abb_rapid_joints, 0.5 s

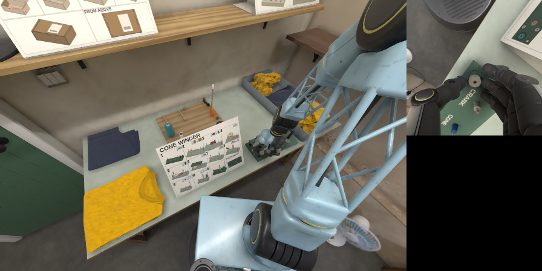R joints 13 19 0 139 2 22 -79, 469 -86 863, 0 2 -100, 44 90 2, 28, tips 0 -27 176, 30 24 178, 0 25 178, -30 25 178. Torso joints 454. Base. Camera 13 210 1596, 59 5 -81, 9 -100 0
MoveAbsJ [13.0,19.3,0.4,138.6,2.4,22.3,-78.7], vmax, fine, tool0;
g_MoveTo 28.3;
Set_thumb [0.0,-26.9,175.8];
Set_index [30.3,23.9,178.0];
Set_middle [0.0,24.7,178.1];
Set_ring [-30.3,24.5,178.0];
Set_torso [453.6];
Set_base [0.0,0.0,0.0];

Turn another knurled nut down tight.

MoveAbsJ [27.4,20.8,16.4,137.9,-12.3,23.4,-124.1], vmax, fine, tool0;
g_MoveTo 18.7;
Set_thumb [0.0,-21.9,175.9];
Set_index [30.3,19.0,178.0];
Set_middle [0.0,19.5,178.1];
Set_ring [-30.3,19.5,178.0];
